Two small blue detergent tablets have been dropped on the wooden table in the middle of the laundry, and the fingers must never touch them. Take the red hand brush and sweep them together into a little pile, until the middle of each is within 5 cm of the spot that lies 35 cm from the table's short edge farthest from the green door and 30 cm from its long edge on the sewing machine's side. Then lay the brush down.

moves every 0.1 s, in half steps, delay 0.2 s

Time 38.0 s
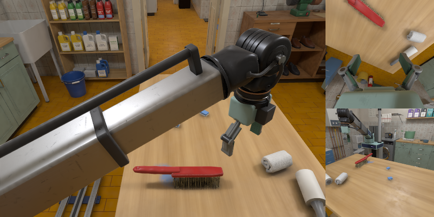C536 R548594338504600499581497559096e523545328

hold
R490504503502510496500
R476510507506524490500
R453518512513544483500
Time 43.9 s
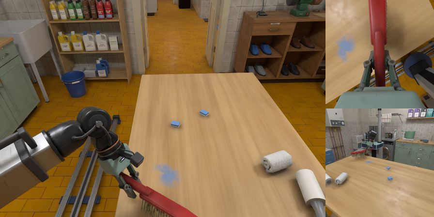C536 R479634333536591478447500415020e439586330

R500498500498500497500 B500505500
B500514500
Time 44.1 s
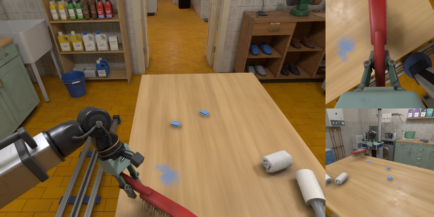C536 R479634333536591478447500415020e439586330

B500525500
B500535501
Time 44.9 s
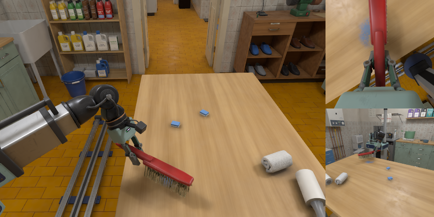C536 R479634364537590477447500415020e439586358

B500565501
B500563501
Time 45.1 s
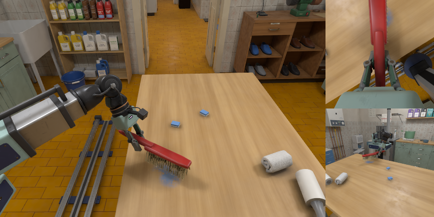C536 R479634380537590477447500415020e439586372

B500559501
B500552500
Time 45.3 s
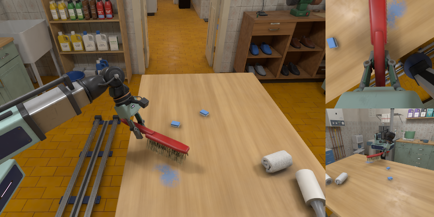C536 R479634394537590477447500415020e439586387

B500545500
B500536500
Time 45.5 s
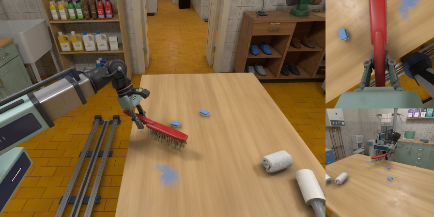C536 R479634407537590477447500415020e439586401

B500527501
B500516500
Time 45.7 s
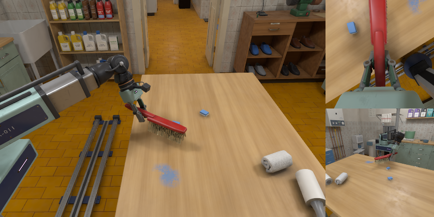C536 R479634416537590477447500415020e439586411

hold
hold
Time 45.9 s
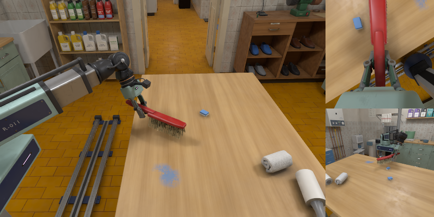C536 R479634422537590477447500415020e439586417

hold
hold
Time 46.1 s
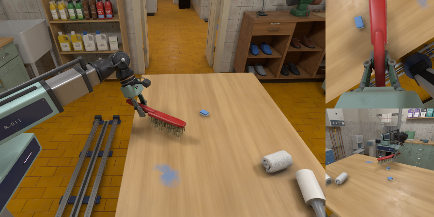C536 R479634422537590477447500415020e439586419

hold
R500500500
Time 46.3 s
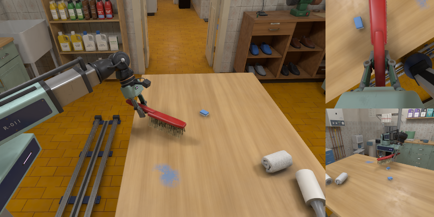C536 R479634422537590477447500415020e439586418

R507510503
R513524506
R521538511499502498500
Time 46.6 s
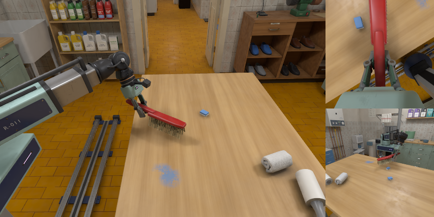C536 R479634422537590477447500415020e439586418

R526544517
R534536526
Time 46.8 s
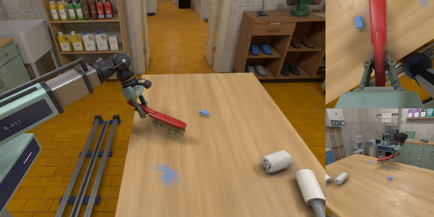C536 R480636422537590477447500415020e440587419

R541526534
R546512542500502500500
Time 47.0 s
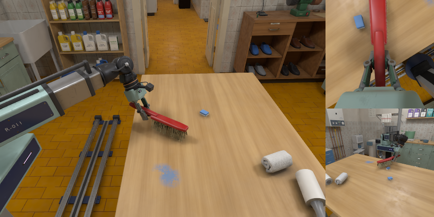C536 R483641424537590477446500416020e444592422

R549506550
R555504553502502503500
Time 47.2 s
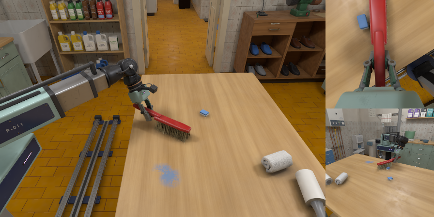C536 R486642427538590476446500416020e446593424

R557502557503502501500
R560502557503504501500
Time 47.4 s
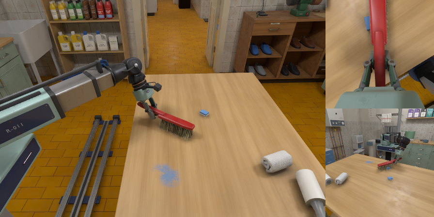C536 R490643431537590476445500416020e451594428

R558500559503506501500
R560500557501506502500
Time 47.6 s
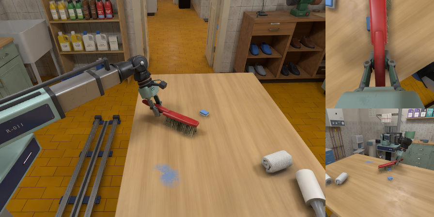C536 R496643436537590476445500417020e456594433

R560500557501506502500
R561500555500506500500
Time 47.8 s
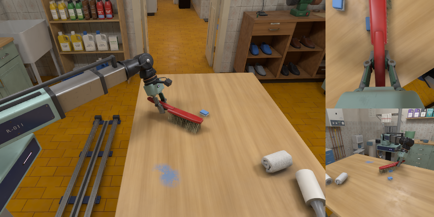C536 R501643441536590475443500418020e462594439

R561500555500506500500
R562500554502506499500
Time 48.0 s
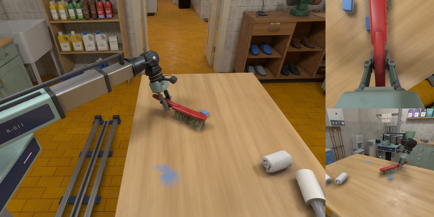C536 R507643447535590474441500419020e468594445

R562500554503506501500
R564500553503506501500
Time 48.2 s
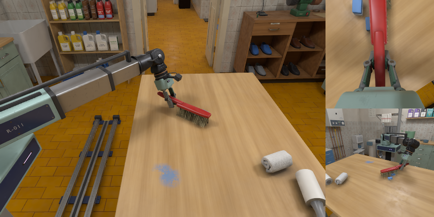C536 R513643453535590473439500421020e477594453

R564500553503506501500
R566500552503506501500
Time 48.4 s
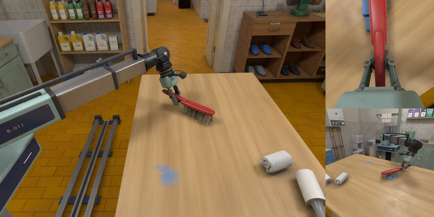C536 R518643457534590473437500422020e480594456

R566500549500506500500
R564500545500506500500
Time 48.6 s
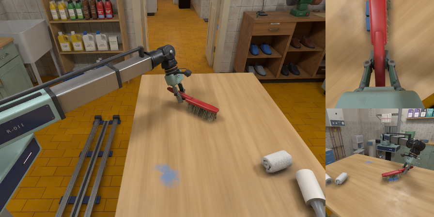C536 R525643463533590472435500424020e489593463

R560500541500504500500
R547498532
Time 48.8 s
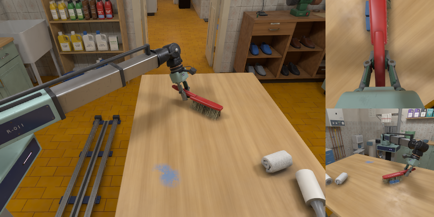C536 R530643466533590472434500425020e492593466

R535498523
R517498513502500499500
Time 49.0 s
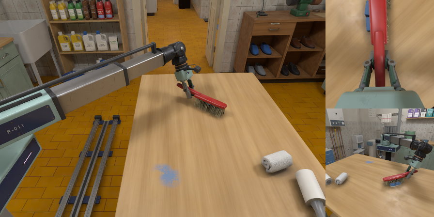C536 R535644470532590471432500426020e498593471

hold
R501500502
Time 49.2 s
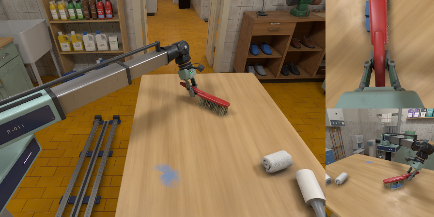C536 R539643473532590471432500426020e502593473

hold
hold
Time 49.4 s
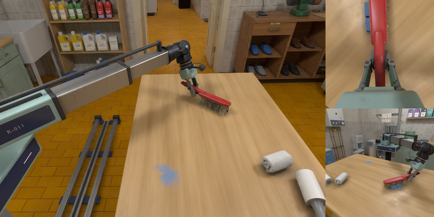C536 R540643473532590471432501426020e503593473

R491494489
R478490476
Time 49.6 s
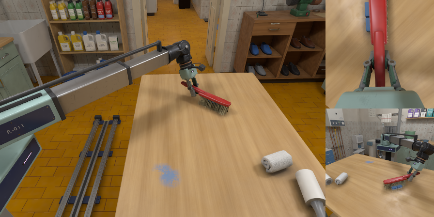C536 R540644474532590471432501427020e503593474

R465486460
R455486452
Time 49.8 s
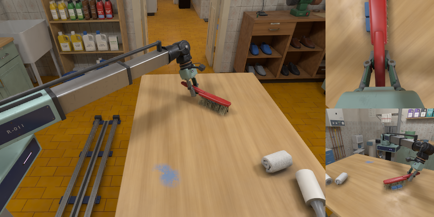C536 R540643473532590471432501426020e502593473

R451490450
R451494450
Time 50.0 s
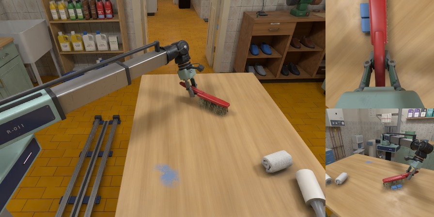C536 R537642470532590472432501426020e500592470

R461500458497500499500
R469506467
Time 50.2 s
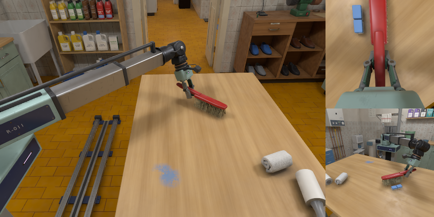C536 R532641465532590472432501426020e495591465

R477512477
R482514481
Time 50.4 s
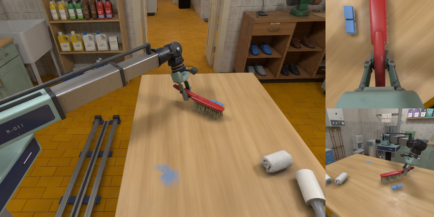C536 R528641461532590472432501426020e491591461

R488510488
R494504494
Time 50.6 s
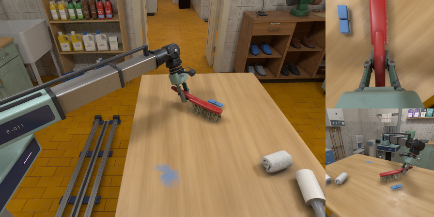C536 R526642459532590471432500426020e489592459

hold
R500500500501502502500
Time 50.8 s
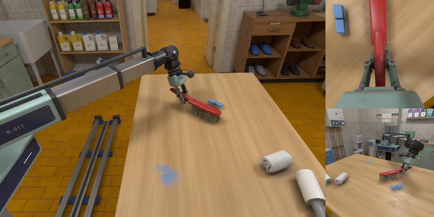C536 R525643457533590471432501426020e487594458

hold
hold
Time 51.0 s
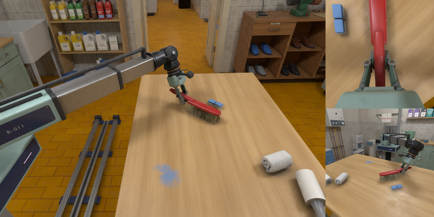C536 R525644457533590470433500426020e487594457

R500500500501500502540
R500500500501500502540
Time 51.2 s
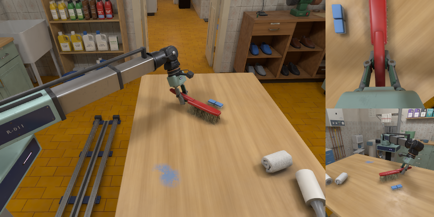C536 R525644457533590470432500427020e487594458

R500500500501500502540
R500500500501500502540
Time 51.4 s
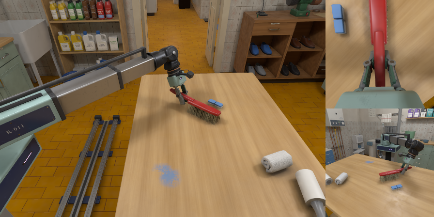C536 R525644457532590470432500427020e487594458

R500500500500500500527
hold
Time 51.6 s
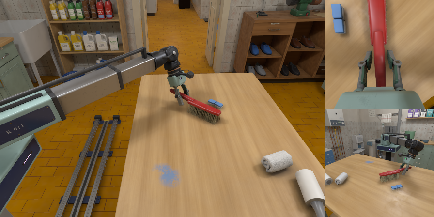C536 R525644457532590471432500427053e487594457

R498498501
R494482506
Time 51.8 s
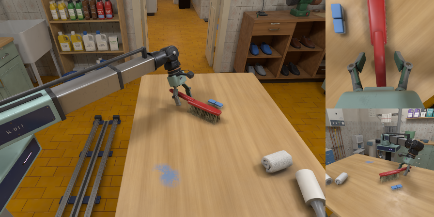C536 R525644457532590471432500427080e488594457

R487462513
R477436521
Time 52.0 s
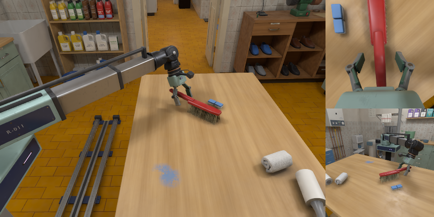C536 R525644457532590471432500427080e487594457

R470416527
R467404531
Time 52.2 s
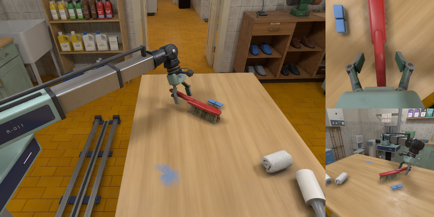C536 R524641458532590471432500427080e487591458

R467406531
R473422525
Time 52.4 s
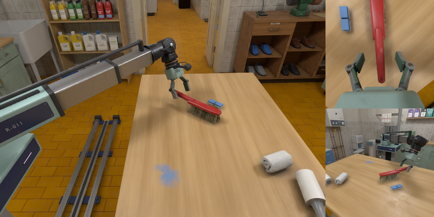C536 R521633460532590471432500427080e484585460

R481442518
R489468509
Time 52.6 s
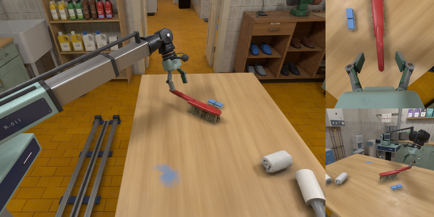C536 R518624463532590471432500427080e482577463

R496486505
hold
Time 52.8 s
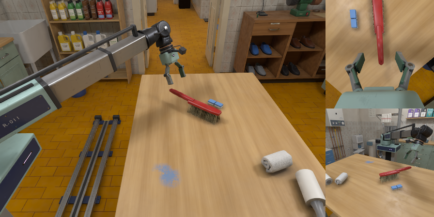C536 R516618465532590471432500427080e479570465

hold
hold
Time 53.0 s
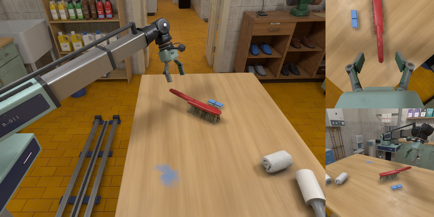C536 R515617466532590471432500427080e479570465

hold
hold
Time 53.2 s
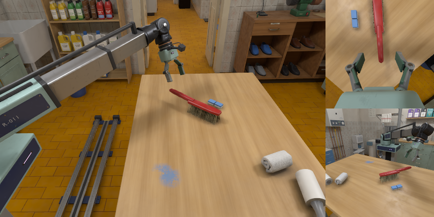C536 R515617466532590471432500427080e479570465

hold
hold
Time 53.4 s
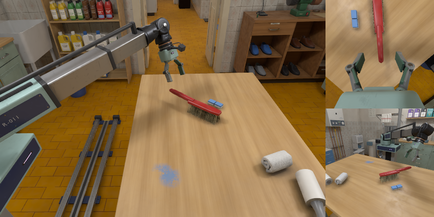C536 R515617466532590471432500427080e479570465

hold
hold
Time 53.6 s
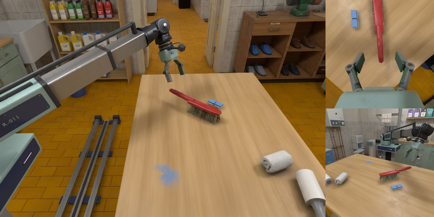C536 R515617466532590471432500427080e479570465

hold
hold
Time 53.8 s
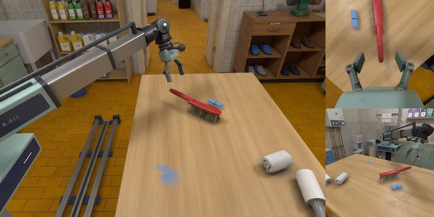C536 R515617466532590471432500427080e479570465

done
